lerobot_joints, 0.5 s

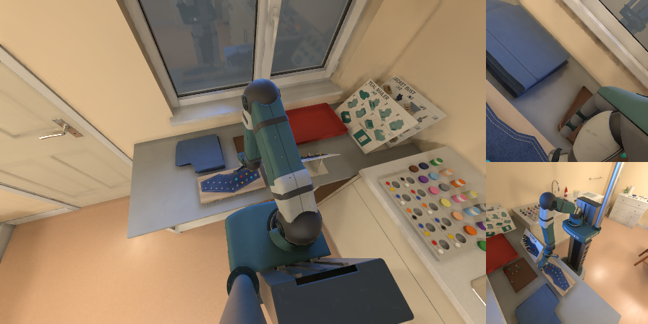R joints -9 55 129 -41 1, 476 78 81, 0 1 -100, 99 14 0, 11, tips 15 29 125, 15 65 126, 6 43 74. Torso joints 778. Base. Camera 6 160 933, 50 -9 -86, -19 -98 0
{"j1.pos": -8.6, "j2.pos": 55.1, "j3.pos": 129.4, "j4.pos": -41.4, "j5.pos": 0.5, "grip.pos": 11, "thumb_x.pos": 14.6, "thumb_y.pos": 28.7, "thumb_z.pos": 124.8, "index_x.pos": 15.0, "index_y.pos": 65.0, "index_z.pos": 125.9, "middle_x.pos": 6.4, "middle_y.pos": 43.4, "middle_z.pos": 73.9, "t1.pos": 778.1, "forward.pos": 0.0, "left.pos": 0.0, "turn_left.pos": 0.0}

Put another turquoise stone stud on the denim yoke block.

{"j1.pos": 3.1, "j2.pos": 56.5, "j3.pos": 116.9, "j4.pos": -30.5, "j5.pos": 0.1, "grip.pos": 11, "thumb_x.pos": 14.5, "thumb_y.pos": 28.8, "thumb_z.pos": 124.8, "index_x.pos": 14.8, "index_y.pos": 64.9, "index_z.pos": 125.8, "middle_x.pos": 6.3, "middle_y.pos": 43.6, "middle_z.pos": 73.5, "t1.pos": 778.1, "forward.pos": 0.0, "left.pos": 0.0, "turn_left.pos": 0.0}
